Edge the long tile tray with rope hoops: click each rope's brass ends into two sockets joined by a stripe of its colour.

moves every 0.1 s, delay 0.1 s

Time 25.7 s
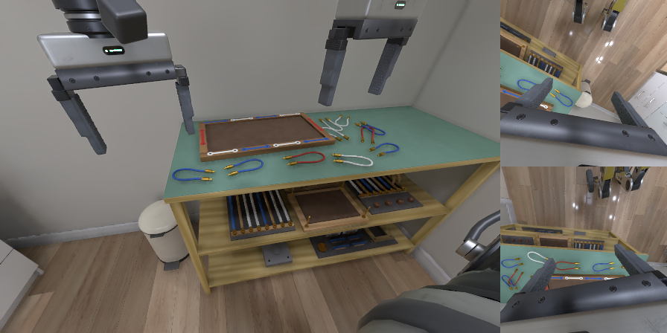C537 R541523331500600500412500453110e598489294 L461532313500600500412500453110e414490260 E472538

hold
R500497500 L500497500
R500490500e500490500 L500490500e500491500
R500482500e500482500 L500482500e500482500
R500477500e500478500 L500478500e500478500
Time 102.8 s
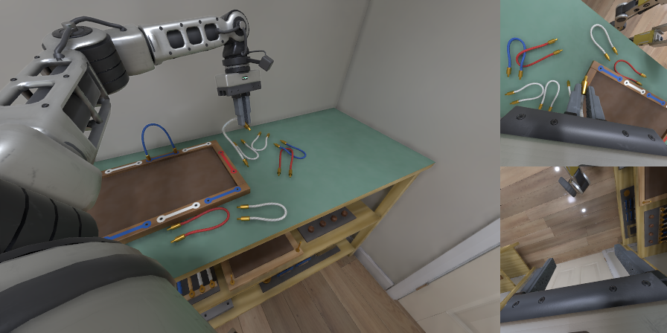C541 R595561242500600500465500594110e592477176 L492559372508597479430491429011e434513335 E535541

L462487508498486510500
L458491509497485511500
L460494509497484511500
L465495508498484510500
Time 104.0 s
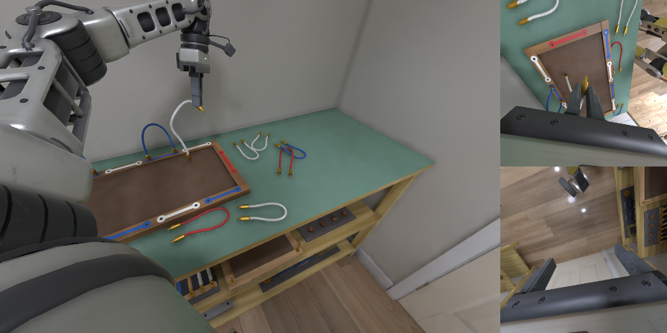C541 R595561242500600500465500594110e592477176 L461552378491596474505474404011e429510333 E535541

L501500500504463510500
L500500500504456512500
L500500500504453513500
L500500500504454513500
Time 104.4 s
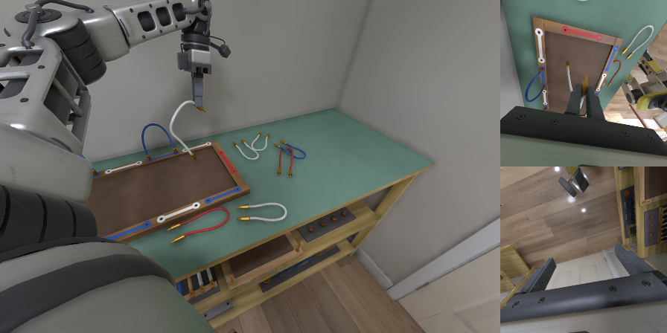C541 R595561242500600500465500594110e592477176 L461552379491596474561484422011e429510333 E535541

L500500500504459511500
L500500500504467509500e499496498
L500500500502481505500
hold
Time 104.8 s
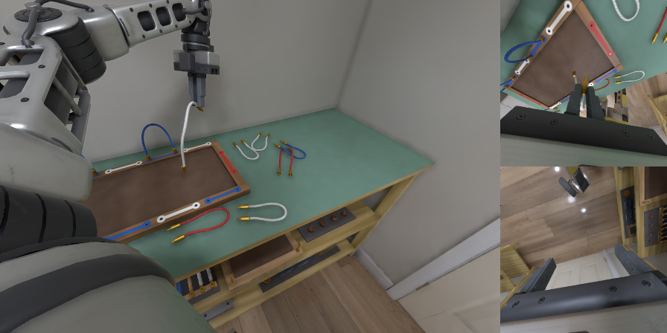C541 R595561242500600500465500594110e592477176 L461552379491596474594500465011e429509332 E535541

hold
hold
B500500502
B500500511
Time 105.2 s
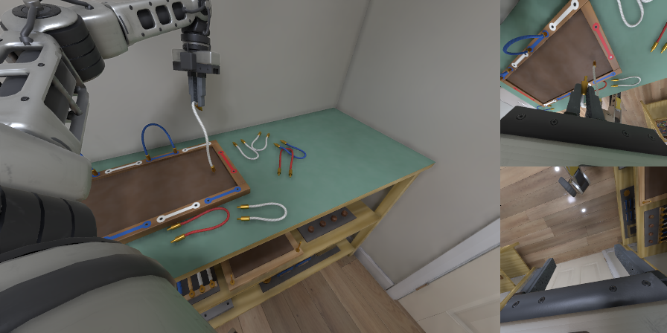C541 R595561242500600500465500594110e592477176 L461552379491596474594500467011e429509332 E535541

B500500524
L498500500 B500500539
R499500501 B500500552
L498500500500499500500 B500500562
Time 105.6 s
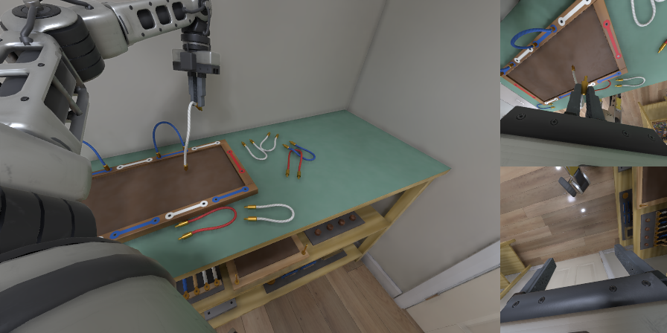C541 R595561242500600500465500594110e593477179 L461552378491596474594500467011e426509331 E535541

B500500569
B500500573
R500500500 B500500573
B500500571
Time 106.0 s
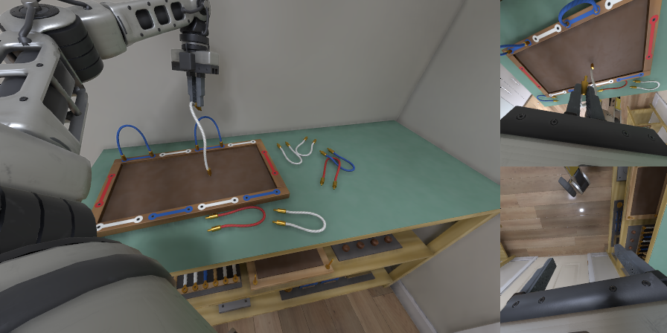C541 R595561242500600500465500594110e594476179 L461552378491596474595500468011e425509330 E535541

B500500566
B500500558
B500500547
B500500534
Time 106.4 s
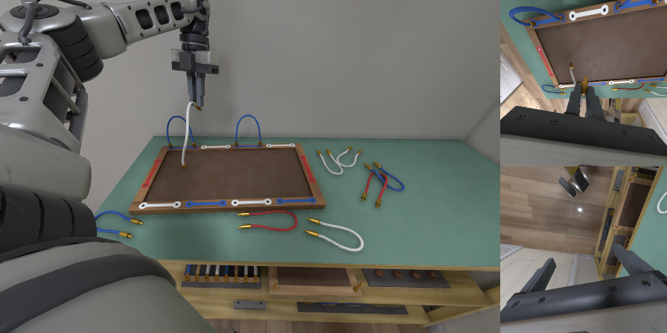C541 R595561242500600500465500594110e593476178 L461552378491596474595500468011e427509331 E535541

L501500500 B500500520
R501500499 L502500500
hold
R500500499
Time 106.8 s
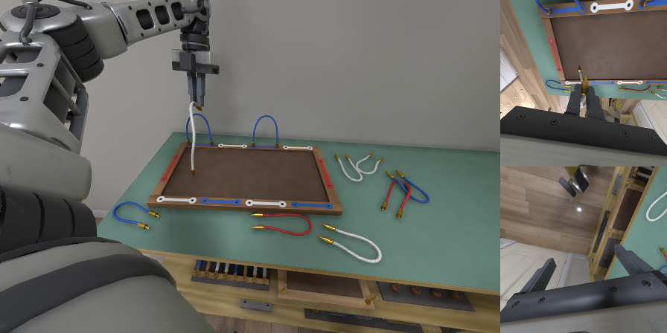C541 R595561242500600500465500594110e592477176 L461552379491596474595500468011e429509332 E535541

hold
hold
hold
hold
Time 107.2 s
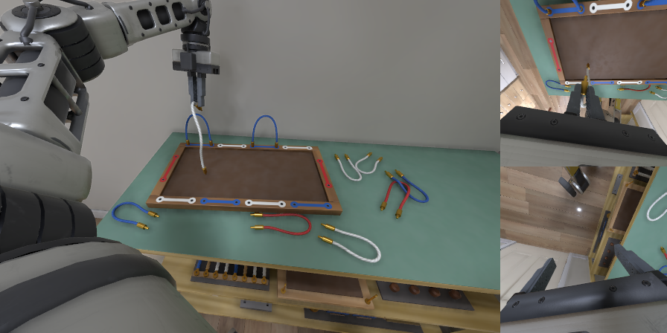C541 R595561242500600500465500594110e592477176 L461552379491596474595500468011e429509332 E535541

hold
hold
L500503500499500500500
L500507499498500501500
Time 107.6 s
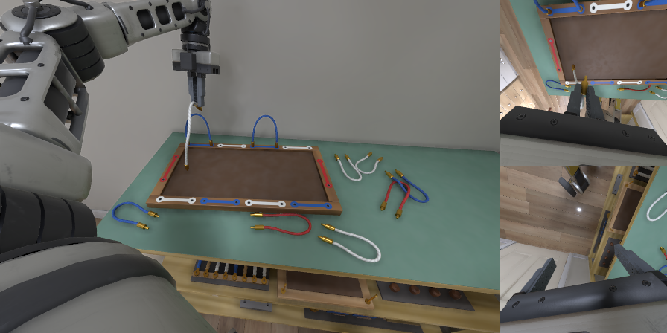C541 R595561242500600500465500594110e592477176 L461552379491596474595500468011e429509332 E535541

L501513498496500502500
L501518498494500502500
L501524497491501503500
L501530496489501504500
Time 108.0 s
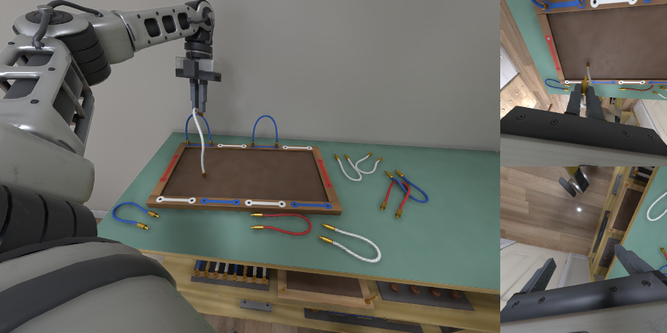C541 R595561242500600500465500594110e592477176 L461558378489594467595500468011e433512334 E535541

L501534493488501504500
L500535489487501504500
L499533483487500505500
L498529477487500505500
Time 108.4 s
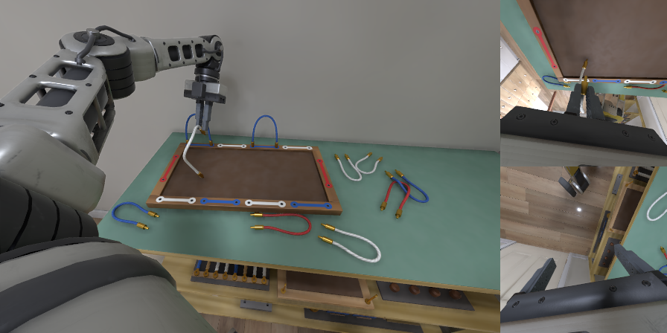C541 R595561242500600500465500594110e592477176 L462573374482585450594500466011e439520338 E535541

L496525470488500505500
L495522464488500504500
L494520460488500504500e485506497
L494517459488500504500e484507496
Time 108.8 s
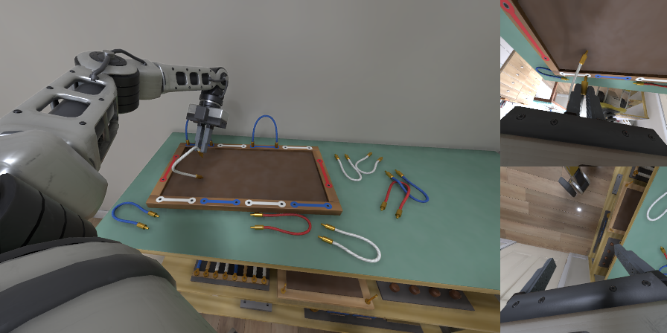C541 R595561242500600500465500594110e592477176 L460584360477573435594500466011e435525337 E535541

L494516461490500503500e484508496
L494516465492500503500e487506496
L495515472494500502500e490506497
L496513478495500501500
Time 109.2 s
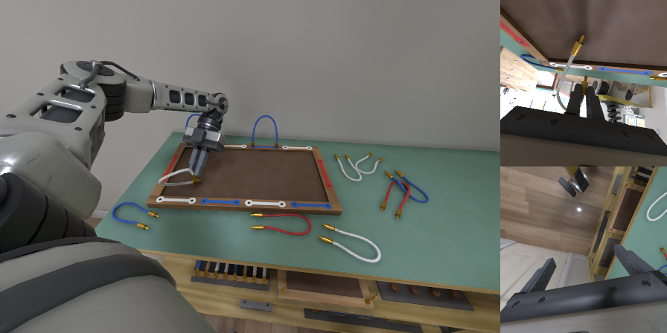C541 R595561242500600500465500594110e592477176 L458591344473562426594500466011e429528335 E535541

L497511485
L498508490
L498506495
L498504498
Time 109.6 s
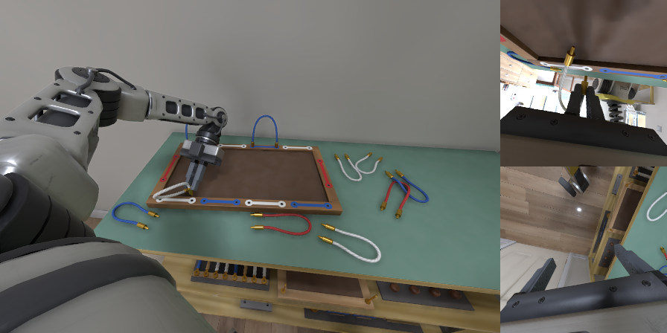C541 R595561242500600500465500594110e592477176 L456595338472559424594500466011e426529334 E535541

hold
L500500500
hold
hold
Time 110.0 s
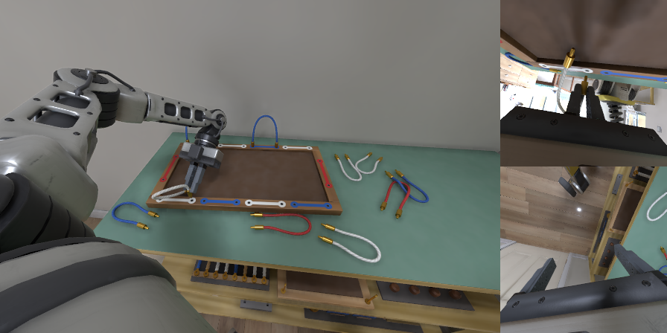C541 R595561242500600500465500594110e592477176 L456596338473559424594500466011e426529334 E535541

L500503500
L500507499
L500509499
L500509500
